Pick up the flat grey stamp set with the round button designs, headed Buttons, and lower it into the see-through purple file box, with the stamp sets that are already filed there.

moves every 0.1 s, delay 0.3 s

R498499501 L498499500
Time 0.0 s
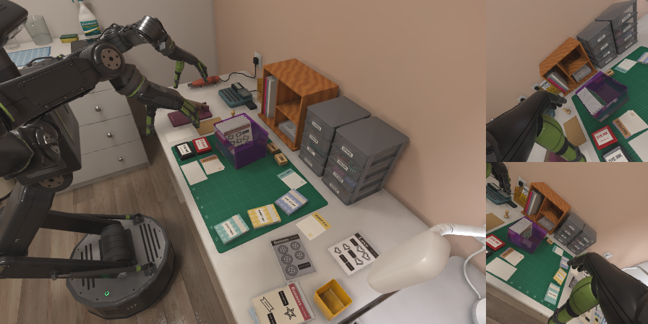C544 R451597389499600500589501545096t515488623i521606624m504606625r487607622l472604602e389552313 L448612479500600500410500456096t515512623i521394624m504394625r487393622l472396602e374586522

hold
Ri501500500r500489501l500498501
Ri502500500m501500500r500458494l502476507 L499499501
Rm502500500r502437467l506446496
R499498500m502500500r503451448l507440468
Ri501500500l505464455
Rl501490466
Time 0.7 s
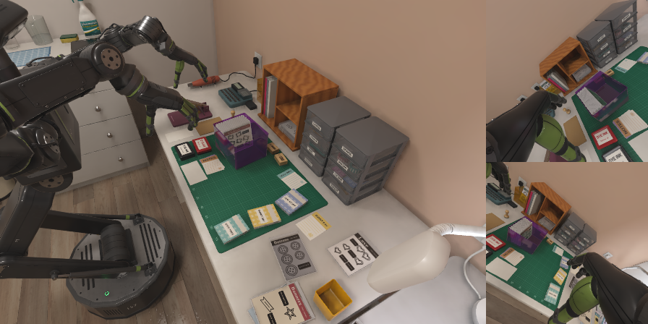C544 R450597389499600500589501545096t515488623i523605624m505606625r488560612l474574609e389552313 L448612479500600500410499456096t515512623i521394624m504394625r487393622l472396602e374586522

Rl500501485
Rt500501500i500499500m500499500r500501495
R502501500506506503500t500512501i500485501m500488500l500501497 L495493502
R508503499516514509500i500485501 L490484505
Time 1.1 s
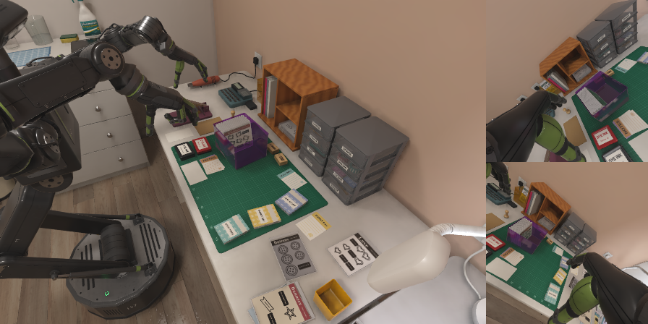C544 R451597389499600500589501545096t515488623i524605624m506606625r490539570l478538562e389552313 L448612479500600500410499456096t515512623i521394624m504394625r487393622l472396602e374586522

R514504497523519513500t500514501i500488500m500488500 L488477508
R517505495525521514500t500512500i500489500m500488500 L487476508
R518506495524522513500t500513500i500488500m500488500 L487477508
R517506495524522513500t500513500i500488500m500488500 L487478508
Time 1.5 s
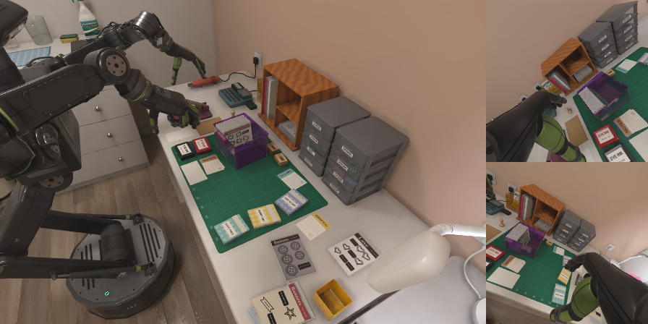C544 R454598390490597522596504528076t515501624i524590625m506594625r490540566l478539559e391557309 L445606481500600500410500456096t515512623i521394624m504394625r487393622l472396602e372584523

R517506495524521514500t500511500i500488500m500488500e502521489 L486477509
R517505495525521514500t500510500i500493500m500488500 L486477508e489485504
R518505495525521514500t500509500i500495500m500495500 L490483506e490484502
R517506496525520514500t500502500i500497500m500495500 L495492503e495493501
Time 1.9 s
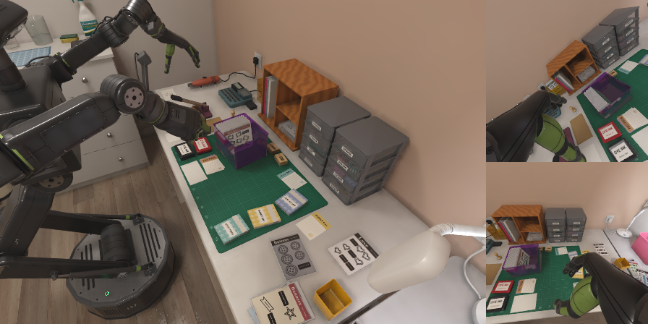C544 R462601389484579560598520500045t515517625i524575626m506578625r490540566l478539559e393567304 L440597485500600500410500456096t515512623i521394624m504394625r487393622l472396602e368580525

R517507496525520514500t500503500 L498498501
R517507496525520515500t501509498i500494499m500494498r500500499l501500499
R516507496525519516500t500501500i500499500m500499500r499500500l501500500
R515506497526519515500t500499500r500500501
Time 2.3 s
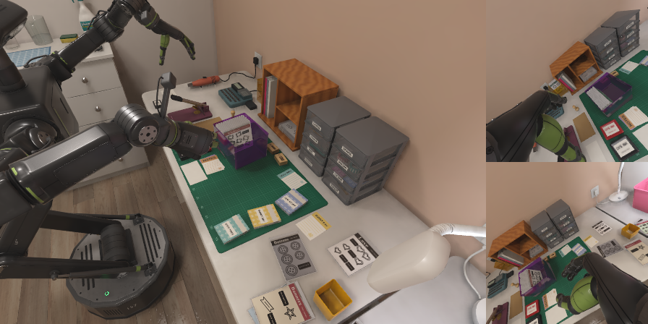C544 R471603388493547588588544483031t515523625i524569625m506570626r490540566l478539559e393576300 L438592486500600500410500456096t515512623i521394624m504394625r487393622l472396602e366576525

R514506497526519515500r500500501
R514507496526519516500
R515507495526519516500
R515507495526518516500
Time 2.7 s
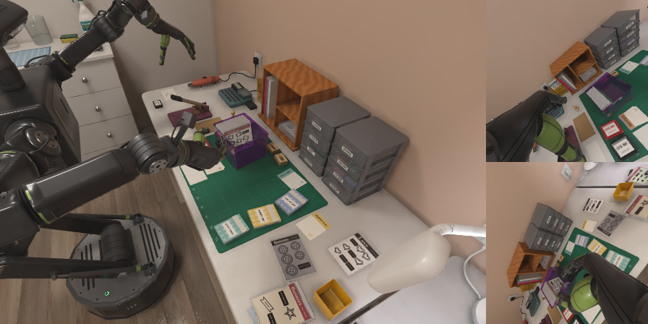C544 R479605386514510599569570483028t515525624i524568625m506568625r490540566l479539559e393579298 L438592486500600500410500456096t515512623i521394624m504394625r487393622l472396602e366576525

R514507496526517516500
R514507496527518516500
R514506495527518516500
R513506495527517516500
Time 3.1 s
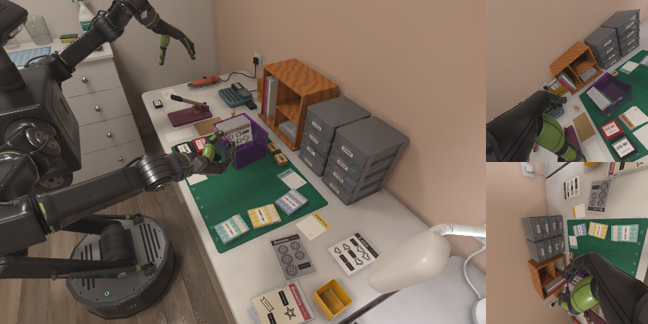C544 R487607384542479588546589500028t515525624i524568625m506569625r490540567l479539559e394581299 L438592486500600500410500456096t515512623i521394624m504394625r487393622l472396602e366576525

R514506495527517515500
R514506495527517515500
R515505496528516515500
R515504497528516514500e513518502
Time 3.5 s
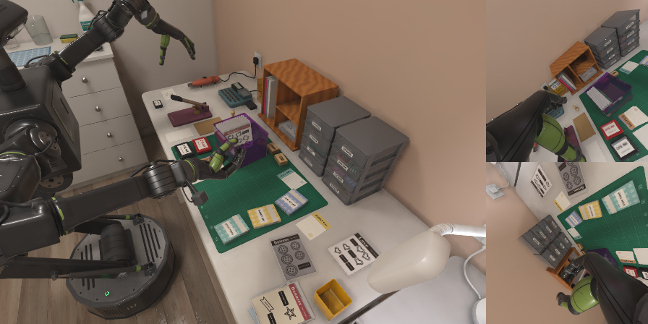C544 R495610380570461560527592528028t515525624i524568625m506569625r490540567l479539559e399583300 L438592486500600500410500456096t515512623i521394624m504394625r487393622l472396602e366576525

R513503496525515513500e512519503
R511502497521513511500
R509502498518511509500
R510502497519512509500e511502506
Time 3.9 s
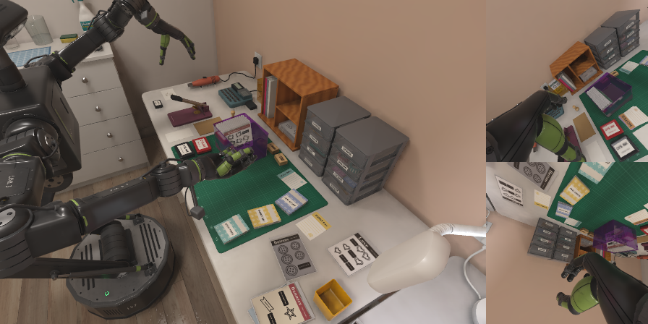C544 R503612377589461524519579558028t515525624i524568625m506569625r490540567l479539559e404589301 L438592486500600500410500456096t515512623i521394624m504394625r487393622l472396602e366576525

R511502496521513511500
R512502498523514512500
R514503498525515512500
R515504498527516513500
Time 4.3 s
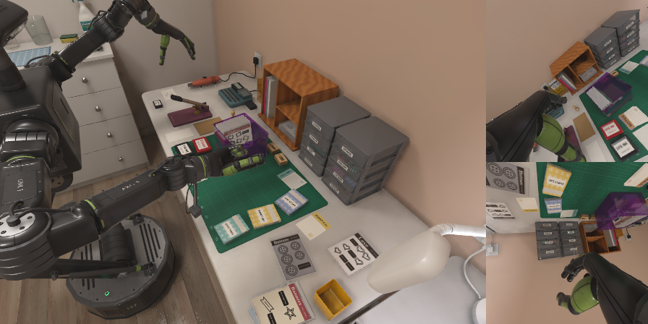C544 R509614374596473496521562576028t515525624i524568625m506569625r490540567l479539559e409590304 L438592486500600500410500456096t515512623i521394624m504394625r487393622l472396602e366576525

R514504497528517514500
R514503496527518515500
R514503496527518515500
R514503496527518515500
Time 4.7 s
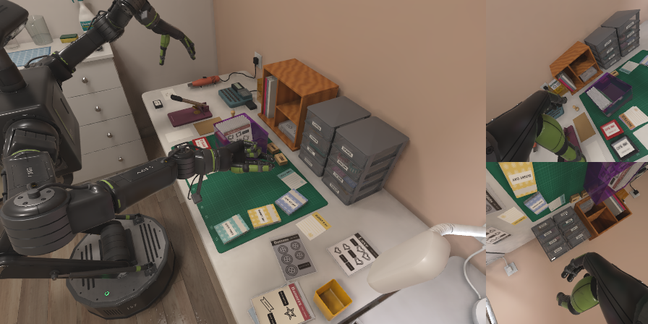C544 R516618371594500466532533589028t515525624i524568625m506569625r490540567l479539559e416584311 L438592486500600500410500456096t515512623i521394624m504394625r487393622l472396602e366576525

R514504495527518515500
R514504495527519514500
R514503495526519514500
R514503494526519515500
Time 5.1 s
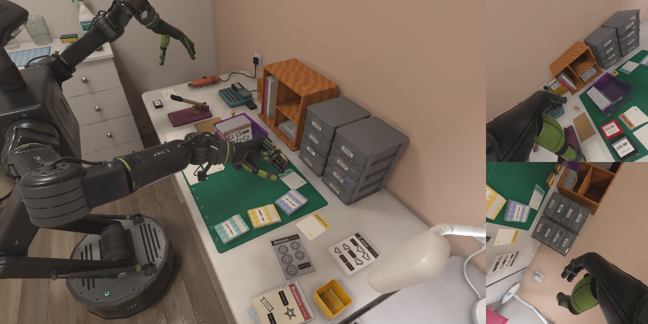C544 R522622368577539450552506585028t515525624i524568625m506569625r490540567l479539559e422577319 L438592486500600500410500456096t515512623i521394624m504394625r487393622l472396602e366576525

R514502493526519514500
R513503493526520513500
R513503492526520513500
R513503492525520514500
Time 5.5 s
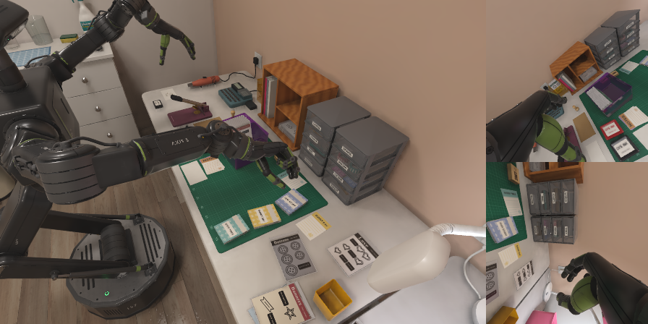C544 R528625365550573453576490565028t515525624i524568625m506569625r490540567l479539559e426574327 L438592486500600500410500456096t515512623i521394624m504394625r487393622l472396602e366576525

R511503492525521514500
R509504494524521513500
R507505496523521513500
R504505498521519512500
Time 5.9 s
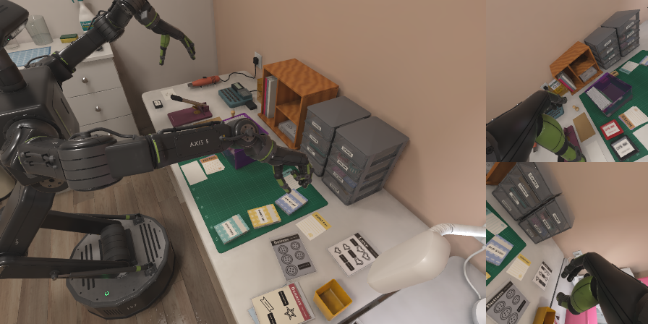C544 R533628362520595474594489533028t515525624i524568625m506569625r490540567l479539559e432576334 L438592486500600500410500456096t515512623i521394624m504394625r487393622l472396602e366576525

R501502499512511507500
R499499500504504502500
hold
hold
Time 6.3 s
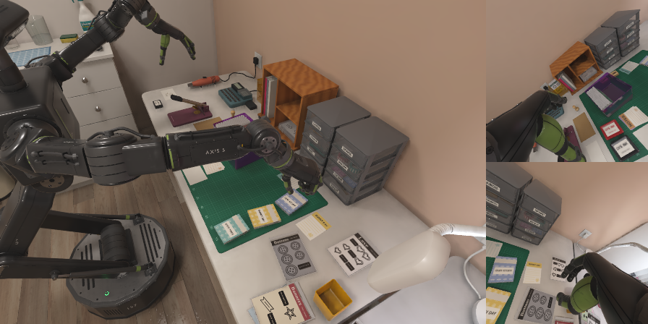C544 R535631362500600500600500506028t515525624i524568625m506569625r490540567l479539559e436580340 L438592486500600500410499456096t515512623i521394624m504394625r487393622l472396602e366576525

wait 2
R498498500 L498499501
R497497500
L498498501
hold
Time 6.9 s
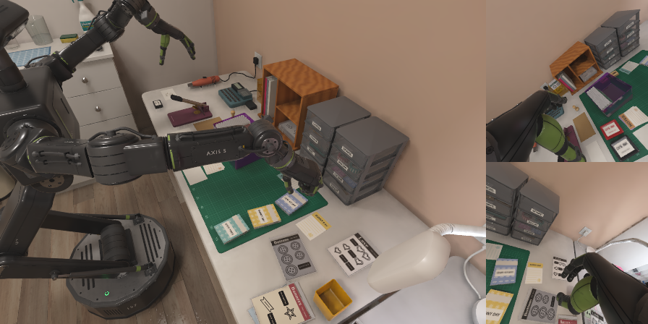C544 R535631362500600500600500505028t515525624i524568625m506569625r490540567l479539559e436580340 L438592486500600500410500456096t515512623i521394624m504394625r487393622l472396602e366576525

hold
hold
R498500500 L498501500
R498504500e501504503 L498505500e501506500
R498509500e501510504 L498510501e501511500
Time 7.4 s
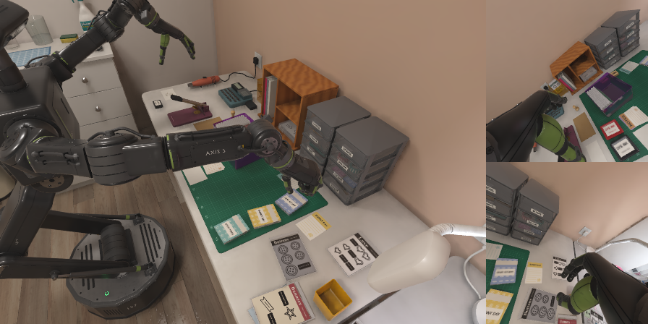C544 R534631362500600500600500505028t515525624i524568625m506569625r490540567l479539559e436580340 L438592486500600500410500456096t515512623i521394624m504394625r487393622l472396602e366576525

R498514501e501517503 L498515501e501517500
R498518501e501522502 L499519501e501521500
R498523501e501525501 L499524500e501524500
R498527500e502526501 L499528500e501526501
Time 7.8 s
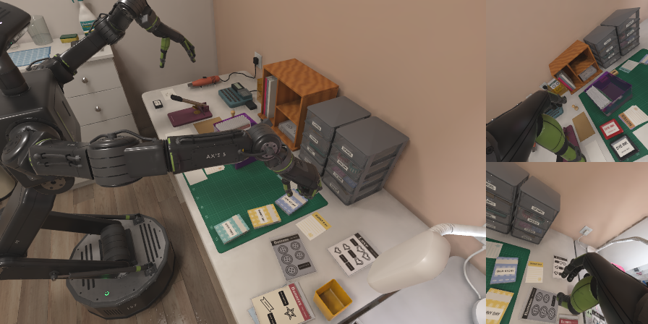C544 R534635362500600500600500505028t515525624i524568625m506569625r490540567l479539559e436584340 L437597486500600500410500456096t515512623i521394624m504394625r487393622l472396602e365580526

R499525500e502525501 L498525501e500525501
R499522500e501523502 L498522501e500523501
R498519501e501521502 L498519501e501521500
R498518501e501521501 L498520500e501521500
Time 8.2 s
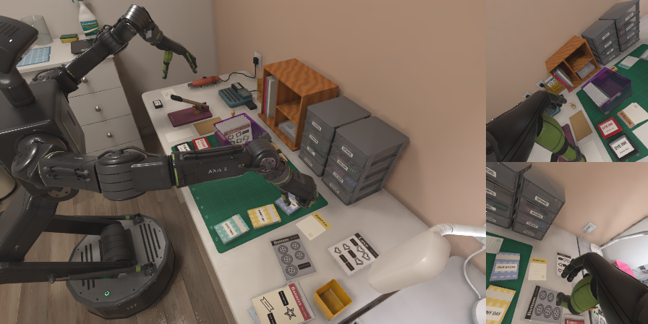C544 R534647362500600500600500505028t515525624i524568625m506569625r490540567l479539559e436594340 L438608486500600500410500456096t515512623i521394624m504394625r487393622l472396602e365591526

R498517501e501521501 L499519500e501520499
R498518500e501522502 L499519501e501520499
R499519500e501523502 L499520501e501522499
R499521501e501523502 L498521500e501522500
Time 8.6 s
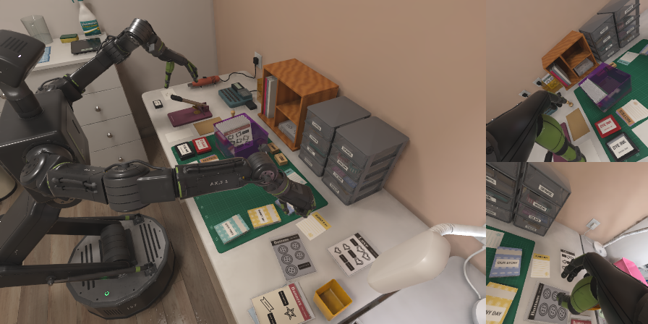C544 R534656362500600500600500505028t515525624i524568625m506569625r490540567l479539559e436603340 L438618486500600500410500456096t515512623i521394624m504394625r487393622l472396602e365600526

R498521501e501522501 L498521500e501522500
R498519500e501522501 L499519501e501521500
R499518500e501522501 L499519501e500521500
R499519500e501522501 L498519500e500520500
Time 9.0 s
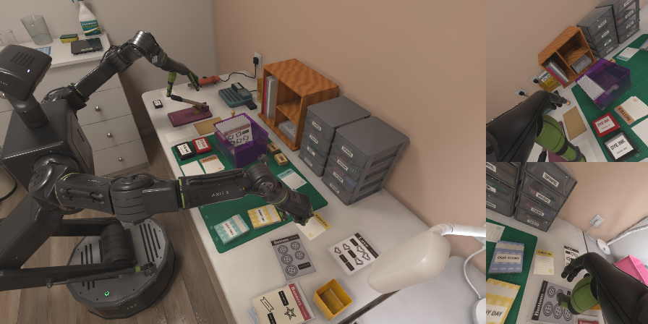C544 R534666362500600500600500505028t515525624i524568625m506569625r490540567l479539559e436613340 L437627486500600500410500456096t515512623i521394624m504394625r487393622l472396602e366610526

R498518501e501520501 L498519500e500520500
R498518501e500521501 L499519500e501520499
R499517501e501521502 L499518501e501520499
R499514500e501520502 L499515501e501519499
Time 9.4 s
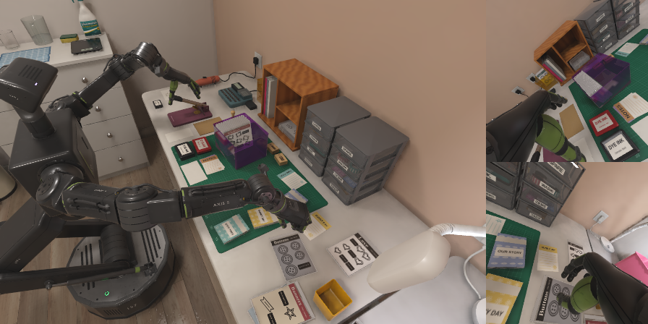C544 R534675362500600500600500505028t515525624i524568625m506569625r490540567l479539559e436622340 L437636486500600500410500456096t515512623i521394624m504394625r487393622l472396602e365619526

R498509500e500516502 L499510500e501514498
R498504500e500508500 L498505500
hold
L499499501
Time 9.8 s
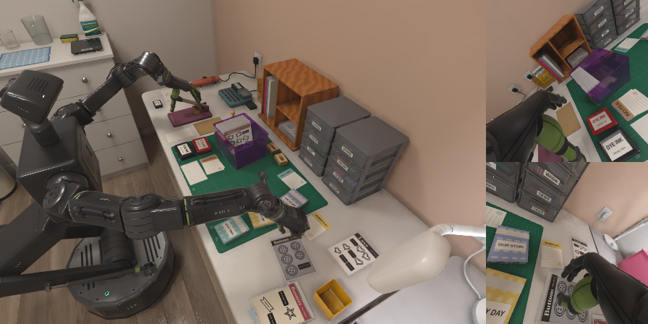C544 R534681362500600500600500505028t515525624i524568625m506569625r490540567l479539559e436630341 L438643486500600500410499456096t515512623i521394624m504394625r487393622l472396602e366626525

hold
hold
R499500500500501500500
R497506499500506500500
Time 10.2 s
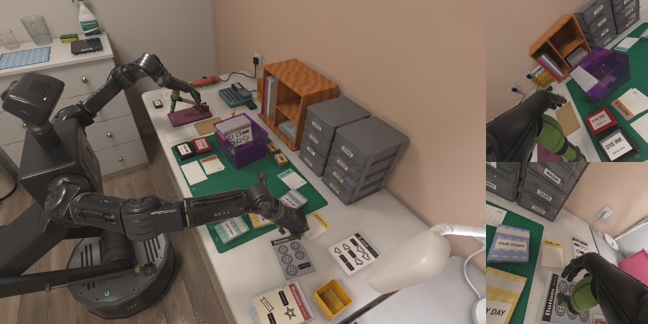C544 R534682362500600500600500505028t515525624i524568625m506569625r490540567l479539559e436630340 L438643486500600500410500456096t515512623i521394624m504394625r487393622l472396602e365627526

R496513498500512500500
R496516497500513500500
R497516499500510500500
R498516499500506500500
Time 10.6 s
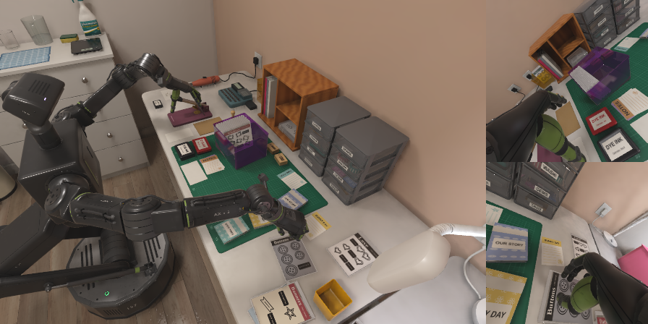C544 R533685361500600500600500496028t515525624i524568625m506569625r490540567l479539559e436630340 L438643486500600500410500456096t515512623i521394624m504394625r487393622l472396602e365627526

R498514499499503500500
R498508500
R498504501500500500500
hold
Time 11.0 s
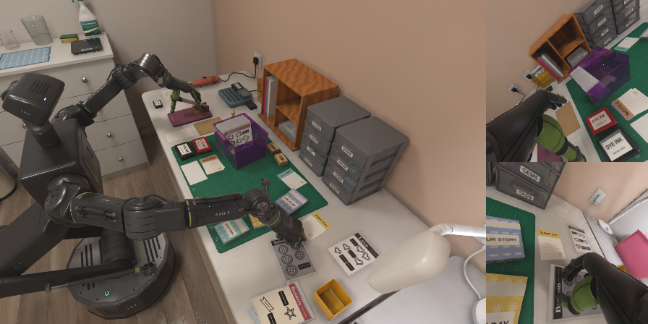C544 R533692360500600500599500485028t515525624i524568625m506568625r490540567l479539559e436631341 L438643486500600500410500456096t515512623i521394624m504394625r487393622l472396602e365627526

hold
R488502498
R477501495m501500500
R470501492t500498501
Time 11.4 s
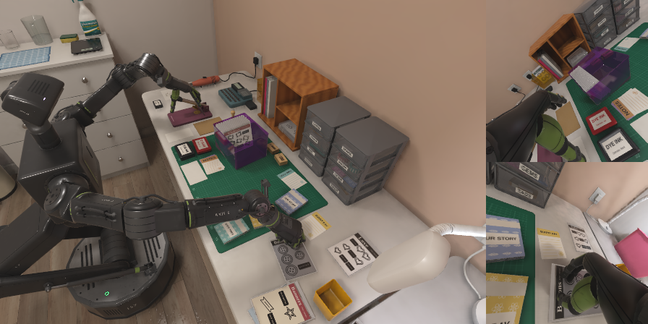C544 R533692361500600501599500485028t515525624i524568625m506568625r490540567l479539559e437631341 L437643486500600500410500456096t515512623i521394624m504394625r487393622l472396602e366627525

R466500491
R464500490m500499500
R464501488t499497501
R464501487t499497501
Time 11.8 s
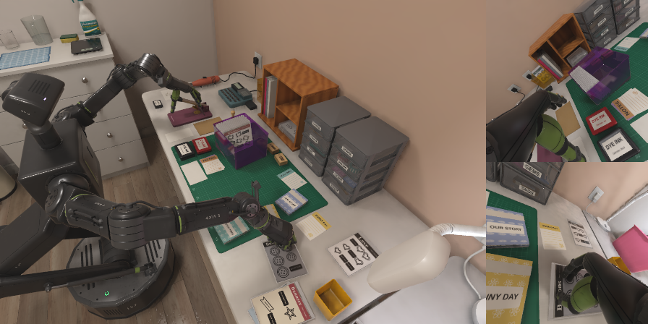C544 R522692358501600500599499485026t516527624i524568625m507569625r490540567l479539559e429626330 L437643486500600500410499456096t515512623i521394624m504394625r487393622l472396602e366627525

R464501486t499496501
R464502485499500501500
R465502485
R464502485t498496500
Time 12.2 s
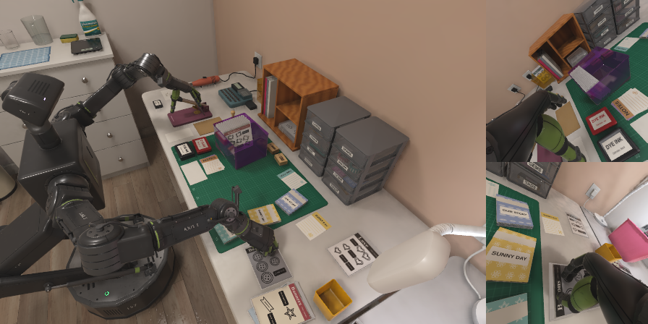C544 R507692353501600501599499485027t516526625i524568625m507568625r490540567l479539559e418628315 L437643486500600500410499456096t515512623i521394624m504394625r487393622l472396602e366627526

R464502486
R466502488
R468501490e483576493
R470501491t500499500e485557500
